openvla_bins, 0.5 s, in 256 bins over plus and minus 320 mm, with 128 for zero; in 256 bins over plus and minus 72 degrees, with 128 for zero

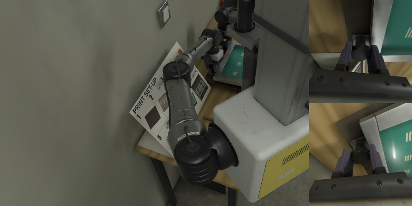R 367 -312 1435, 20 63 75, 75 40 -53, 35. L 284 -179 1346, 20 63 75, 75 40 -53, 35. Base. Camera 1041, -20 -63 -75

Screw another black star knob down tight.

128 128 128 128 128 128 124 128 128 128 128 128 127 124 128 128 128
